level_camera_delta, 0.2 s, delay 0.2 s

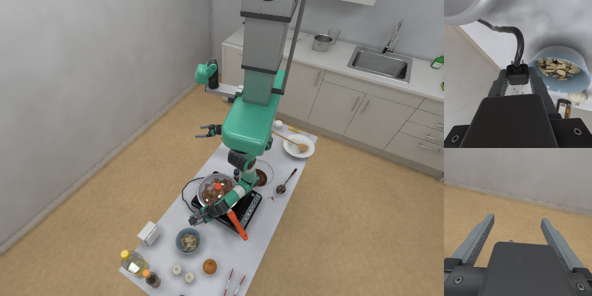R -158 1152 1135, -86 42 30, 33 1 94, 80. L -158 1239 536, -63 77 5, 46 43 -77, 35. Base. Camera 1346, 0 76 65, 100 0 0

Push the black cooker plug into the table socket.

R500500500 L465497498542465504465 B500500500
